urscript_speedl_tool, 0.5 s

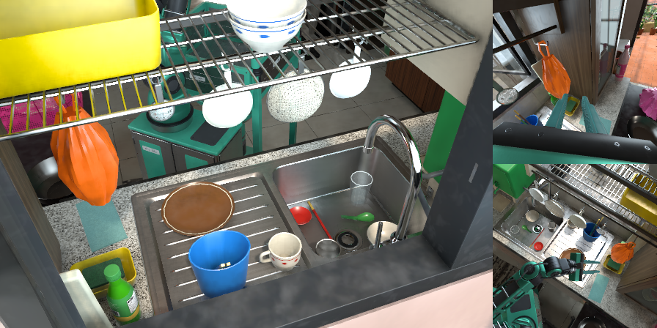R -323 535 916, -42 55 -72, -72 28 63, 34. Camera 1835, -2 66 75, 100 3 0

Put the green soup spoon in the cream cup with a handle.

speedl(in_tool([-0.139, -0.097, 0.096, 0.06, -0.60, 0.23]), a=5)
rq_move(186)
